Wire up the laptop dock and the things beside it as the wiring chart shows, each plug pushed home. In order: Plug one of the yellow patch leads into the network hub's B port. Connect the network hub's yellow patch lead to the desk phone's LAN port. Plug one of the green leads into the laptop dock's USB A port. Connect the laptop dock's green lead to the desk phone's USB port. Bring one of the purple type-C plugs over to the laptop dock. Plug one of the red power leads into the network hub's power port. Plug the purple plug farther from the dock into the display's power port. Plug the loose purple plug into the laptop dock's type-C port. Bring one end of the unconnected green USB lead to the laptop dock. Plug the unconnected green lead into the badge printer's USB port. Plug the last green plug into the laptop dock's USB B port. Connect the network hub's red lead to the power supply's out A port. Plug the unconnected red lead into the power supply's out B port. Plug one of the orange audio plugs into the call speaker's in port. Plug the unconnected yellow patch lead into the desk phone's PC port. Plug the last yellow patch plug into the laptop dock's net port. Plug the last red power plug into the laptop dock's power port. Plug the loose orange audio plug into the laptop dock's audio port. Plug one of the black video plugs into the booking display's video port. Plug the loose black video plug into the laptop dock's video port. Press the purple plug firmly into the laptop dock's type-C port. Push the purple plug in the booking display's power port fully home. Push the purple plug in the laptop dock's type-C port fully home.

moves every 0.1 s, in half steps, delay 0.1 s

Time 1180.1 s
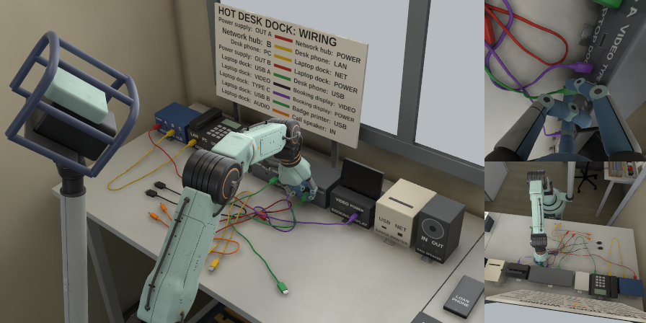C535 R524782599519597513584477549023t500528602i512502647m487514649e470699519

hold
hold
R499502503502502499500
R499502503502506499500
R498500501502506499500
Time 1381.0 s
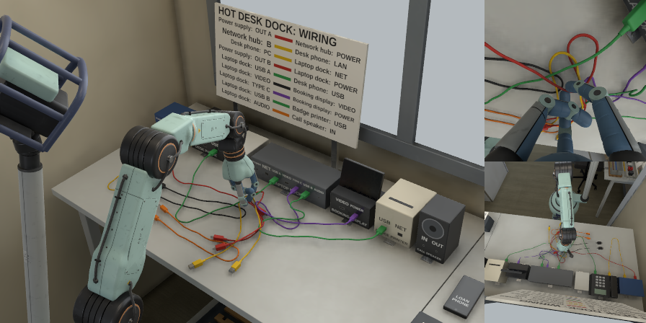C535 R483782599512599492583486446015t500529602i509504647m492504646e436691533

hold
hold
R498492501
R497486502500502500500
R494482506
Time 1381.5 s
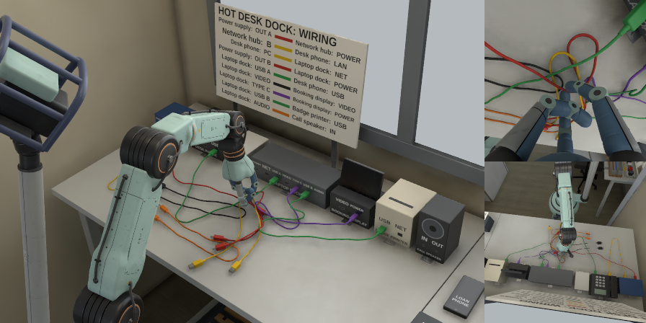C535 R483782599512599492583486446015t500529602i509504647m492504646e436690533

R492478507
R492476507
R491476508502500499500
R490478511
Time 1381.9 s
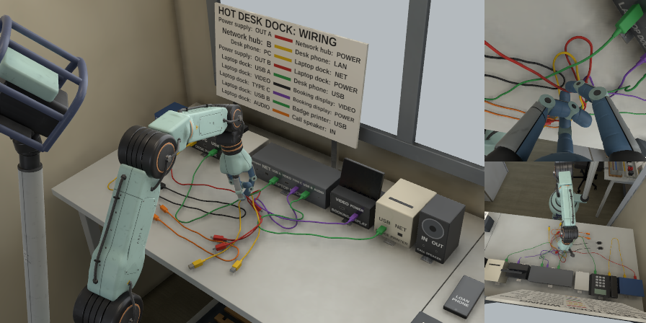C535 R482777601512599492582486445015t500529602i509504647m492504646e435690533

R490478511
R490480511
R490482511
R492484509
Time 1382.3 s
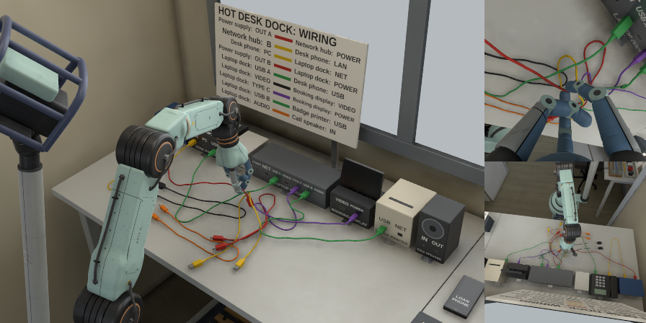C535 R479772603512599493582486445015t500528602i509504646m492504646e434689533

R493488508
R496494505
R498498501
hold
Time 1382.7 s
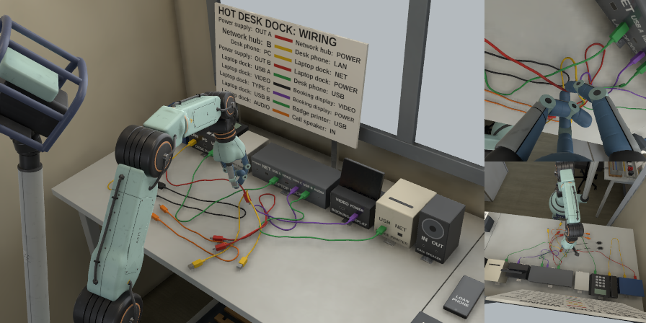C535 R478770605512599493582486445015t500529602i509504646m492504646e433689533

hold
hold
R498498504503500505500
R495496507506498510500
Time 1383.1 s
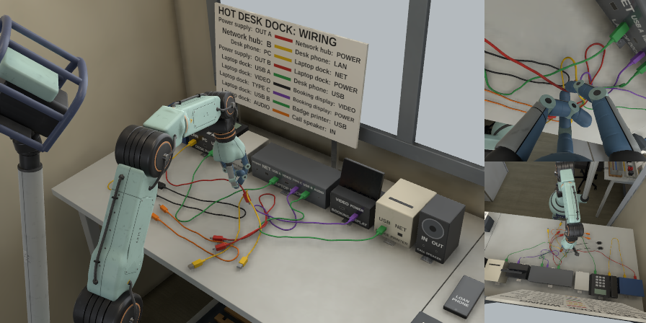C535 R478770605512599493582486445015t500528602i509504646m492504646e433689533

R494494510508498514500
R493494511509496516500
R491494512509496516500
R491494512509496516500
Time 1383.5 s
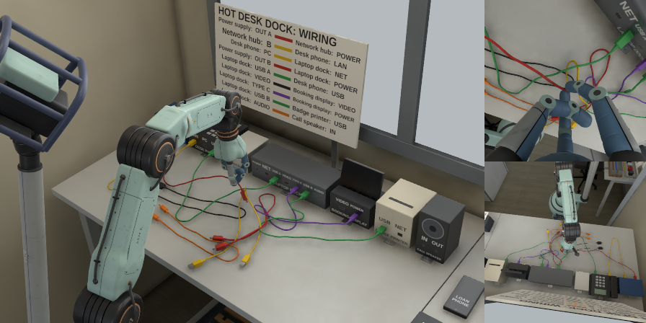C535 R476769607502600498584497446015t500529602i509504647m492504646e434690533

R491494512510496517500
R493496511510498517500
R494496510508498514500
R495496507506498510500
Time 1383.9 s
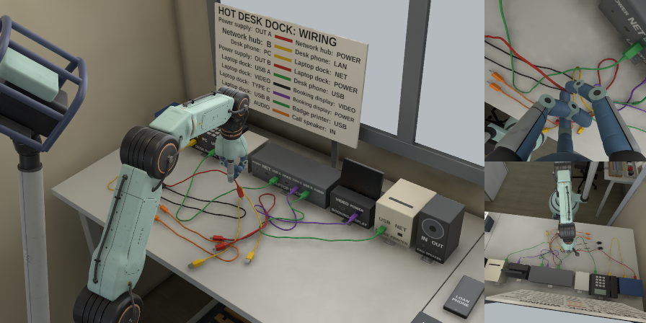C535 R474767610490599506585512449015t500529602i509504647m492504646e436690533

R496498505504498507500
hold
R500500500
hold
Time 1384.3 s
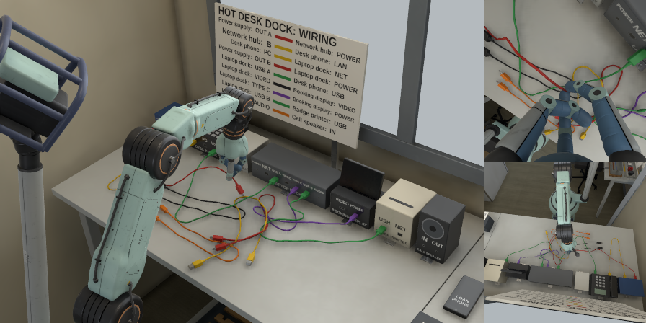C535 R473767611485598509585518450015t500528602i509504647m492504646e437691533

hold
hold
R499502503498494497500
R498504504499488494500
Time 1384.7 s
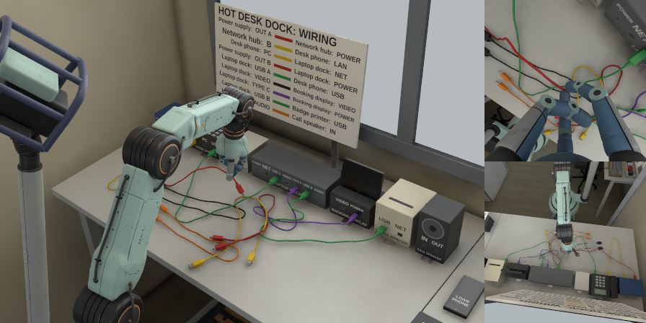C535 R473767611485598509585518450015t500529602i509504647m492504646e437691533

R496504505498486492500
R498504504497484490500
R497506506497482490500
R497506506497480490500
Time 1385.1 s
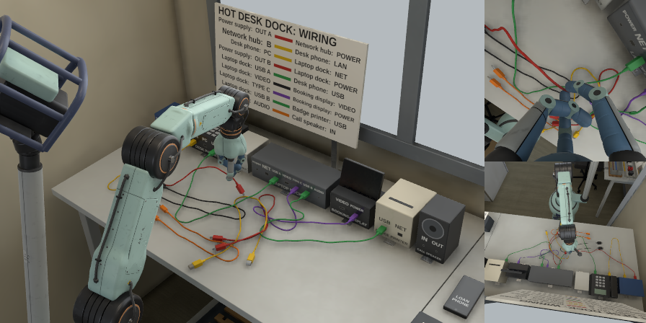C535 R473768612490599505590512459015t500528602i509503646m492504646e436691534

R494506506496478489500
R492508507495476487500
R494508506495476487500
R493506504497476488500
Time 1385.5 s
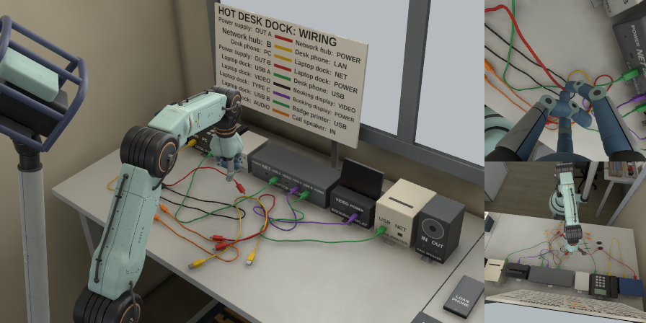C535 R472769613498600501597502475015t500529602i509503646m492504646e435692536

R490506503497474488500
R488506503498472485500
R488508503500472484500
R485506502501470486500
